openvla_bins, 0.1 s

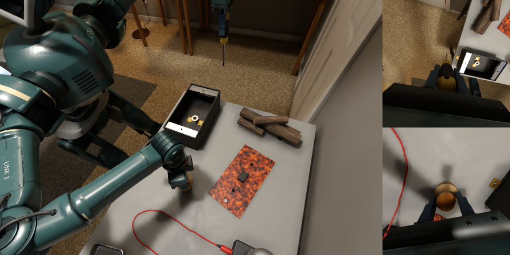R -28 160 601, 12 56 82, -15 -80 57, 48. L 111 -334 629, 11 55 83, -42 78 -47, 33. Base. Camera 628, -11 -56 -82

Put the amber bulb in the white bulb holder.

128 128 128 128 128 128 87 128 128 128 128 128 128 0 128 128 128
